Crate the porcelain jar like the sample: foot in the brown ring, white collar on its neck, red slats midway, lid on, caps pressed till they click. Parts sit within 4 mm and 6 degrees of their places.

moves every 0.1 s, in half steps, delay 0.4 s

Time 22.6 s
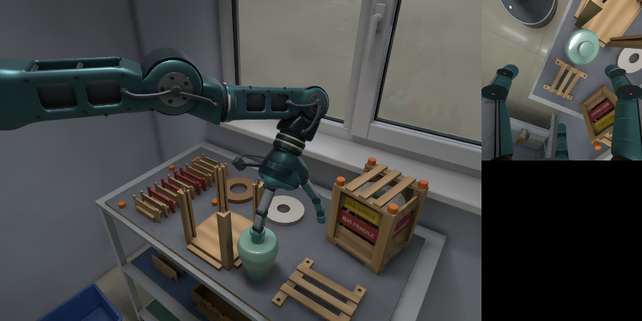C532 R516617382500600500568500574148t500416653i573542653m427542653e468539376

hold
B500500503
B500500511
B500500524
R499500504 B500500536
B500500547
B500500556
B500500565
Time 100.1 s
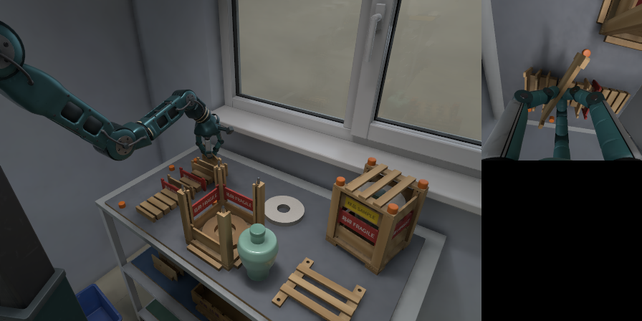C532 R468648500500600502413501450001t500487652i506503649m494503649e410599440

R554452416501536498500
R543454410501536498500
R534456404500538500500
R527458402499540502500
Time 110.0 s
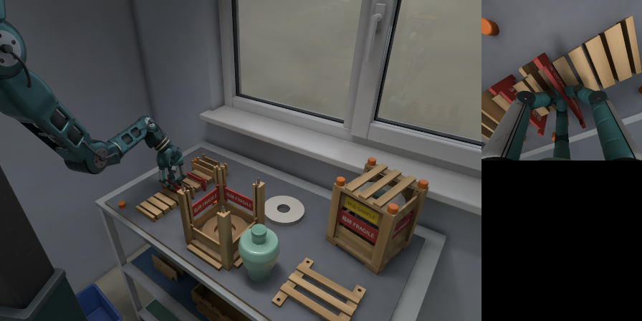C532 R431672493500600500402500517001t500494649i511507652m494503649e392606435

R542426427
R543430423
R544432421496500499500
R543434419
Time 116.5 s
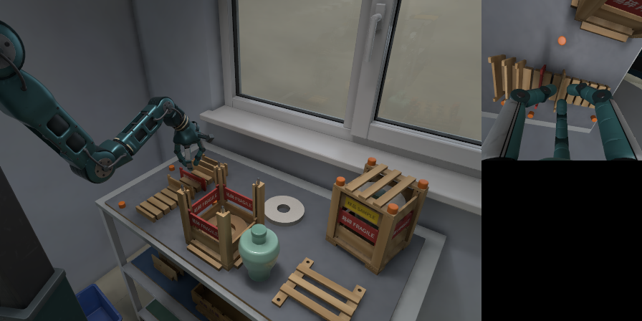C532 R449652492500600499419499441021t500481653i516509653m484509653e398607429

R495534524502488501500
R499520510502492501500
hold
hold
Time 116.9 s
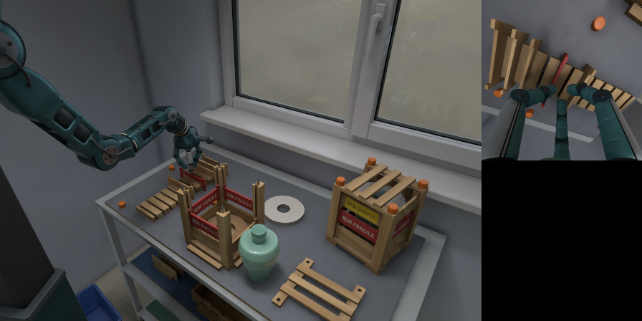C532 R445664507500600499431499427021t500481653i516509653m484509653e400604437

hold
R500512500
R500526500
R500534500
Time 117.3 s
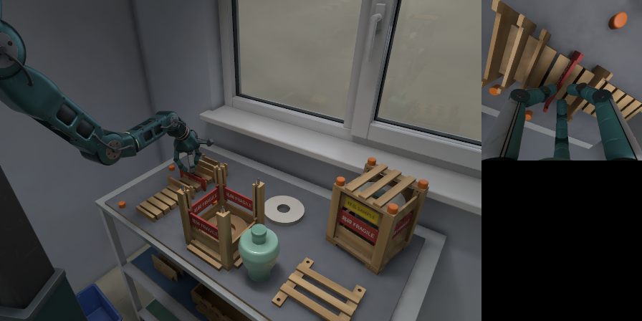C532 R444669510500600500436500423021t500481653i516509653m484509653e401602439

R500534500t500504500i497498500m503498500
R501530498t500506500i495497500m505497500
R501524498t500506500
R500514500t500506500i495497500m505497500
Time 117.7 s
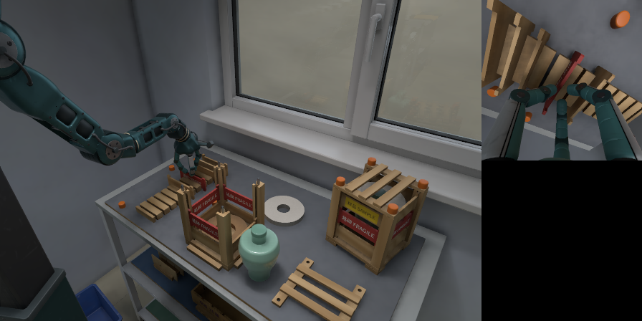C532 R444672510500600500436500423021t500481653i516509653m484509653e401602440

Rt500505498i494497497m506496497
Rt500514492i483490489m517490489
Rt500520486i476486481m524486481
Rt500519488i483490487m517490487
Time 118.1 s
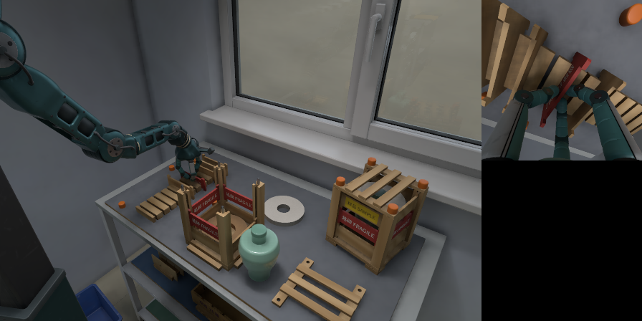C532 R444678510500600500436500423012t500486653i513507653m487507653e402601441

Ri486492490m514492490
Rt500524485i482489486m518489486
Rt500526484i480487484m520487484
R500494500t500527483i480487483m520487483
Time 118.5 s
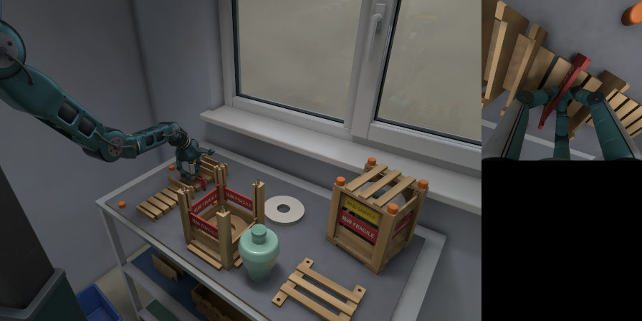C532 R444679510500600500436500423002t500487653i506504650m494504650e402601441

R500472500t500526484i480487484m520486484
R502444499500502500500t500525484i480486484m520486484
R517420490500512500500i481486484m519486484
R533406480500522500500i481486484m519486484
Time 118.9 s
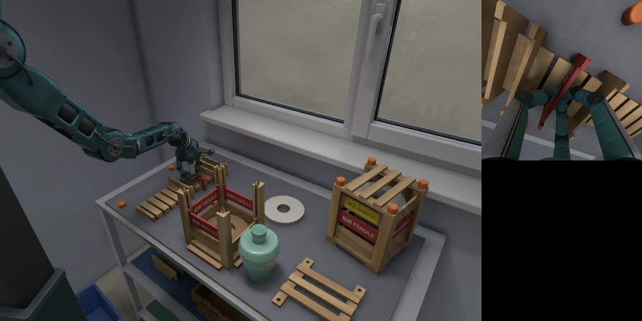C532 R444679510500600500436500423002t500487652i506504649m494503649e402601441

R548402472500528500500i481486484m519486484
R556406466500528500500i482485484m519485484
R563410462499528498500i482485484m518485484
R566412459499528498500t500526483i482485484m518485484
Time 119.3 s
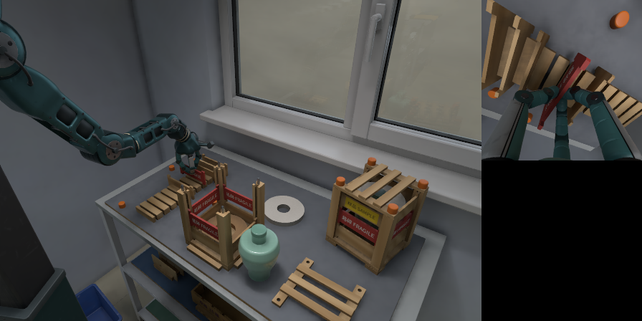C532 R445669509500600501433500425001t500487652i506503649m494503649e401602439

R565416455501528498500i482485484m518485484
R565420448501528498500i482484484m518484484
R564424444501530496500i482484484m518484484
R564428437501530496500i482484484m518484484
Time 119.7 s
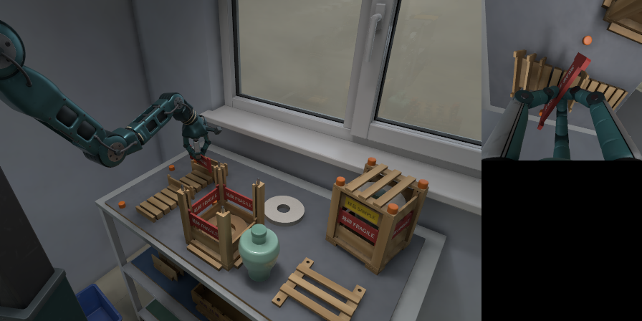C532 R456649502501600501420502440001t500487652i506503649m494503649e405602437

R560434430501532498500t500527483i483484485m518484485
R555442420501534498500i483484485m517484485
R547452410500538500500t500527482i483484485m517484485
R539460401502542501500i484484485m517484485
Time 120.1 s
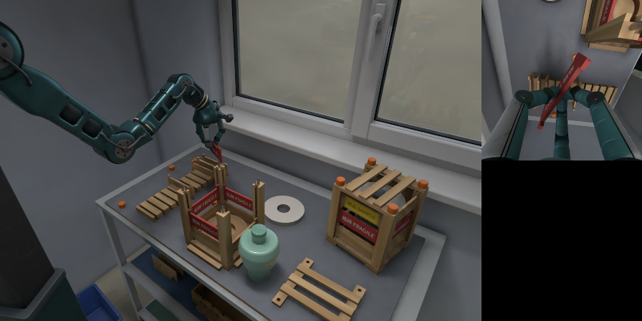C532 R470632492503600502409504458001t500487652i506503649m494503649e412599437

R533470395501544502500i484484485m516484485
R528478389501546502500i484484485m516484485
R524484388502546501500i484483486m516483485
R521488387502546501500i484483486m516483486
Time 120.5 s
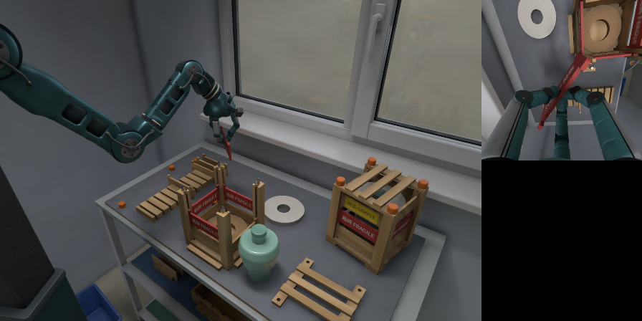C532 R482620476505600502402505481001t500487652i506503649m494503649e419597434

R517494390502548501500i484483486m516483486
R516498394502550501500i485483486m516483486
R511508405502548501500t500525484i477487480m523487480
R508514421502544501500
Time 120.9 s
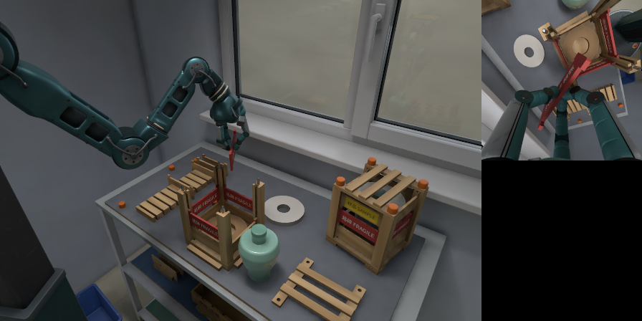C532 R488615453505600503401504514001t500487652i506503649m494503649e423598427

R506518443502536501500
R505518462502528501500
R501512482500516500500
R500506494
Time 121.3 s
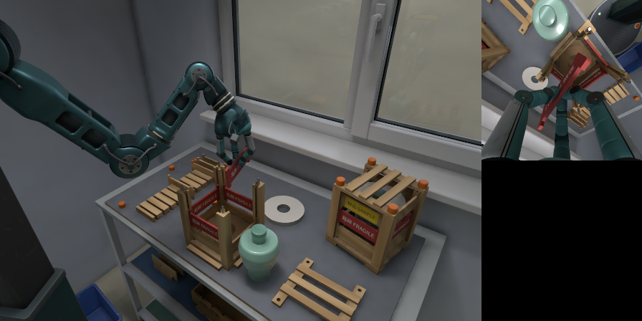C532 R491614432505600504412503547001t500487652i506503649m494503649e425599419

hold
hold
R499512502502500501500
R498524501
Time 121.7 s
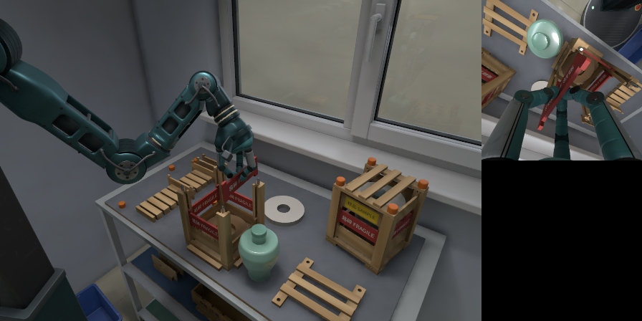C532 R492618423506600505423502564001t500487652i506503649m494503649e425600415

R498530499502500501500
R500528500
R502524501
R501520502
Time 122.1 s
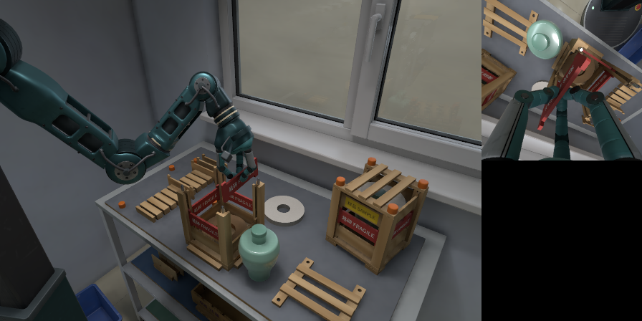C532 R492619423506600505424502564001t500487652i506503649m494503649e424600415

R499518502494500505500
R500520500491500508500
R502524501492500506500
R501538502
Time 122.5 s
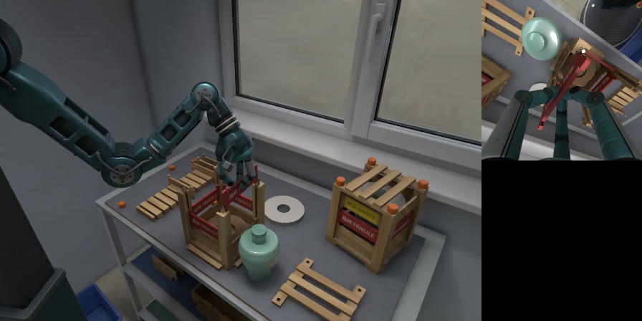C532 R492625423506600506424501564001t500487652i506503649m494503649e422602414

R499564502499500502500
R499590502
R500602500
R499600502
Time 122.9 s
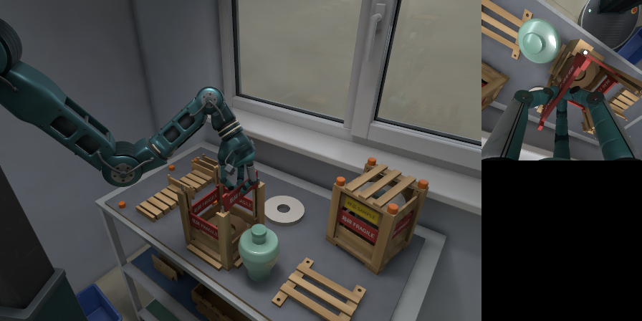C532 R493629423502600501423501564001t500487652i506503649m494503649e422602415

R499572502
R499542502t500520489i482489486m518489486
R500518500t500507497i493496496m507496496
R500510500t500499500i501500500m499500500
